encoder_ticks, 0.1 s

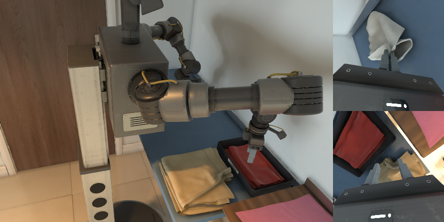R joints 107 31 -124 115 -62 3 21, 471 -237 192, 0 0 -100, -50 -86 0, 50. L joints 85 43 -130 110 -79 -52 136, 475 478 86, 38 55 -74, -42 -61 -67, 4. Torso joints 798. Base. Camera -115 -905 924, 27 79 -56, 96 -29 5
3268,2397,639,3362,1346,2082,2290,50,3016,2539,572,3299,1144,1456,3591,4,798,0,0,2048

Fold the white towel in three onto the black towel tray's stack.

3268,2394,640,3359,1346,2085,2288,50,3015,2518,584,3283,1152,1465,3562,2,798,0,0,2067
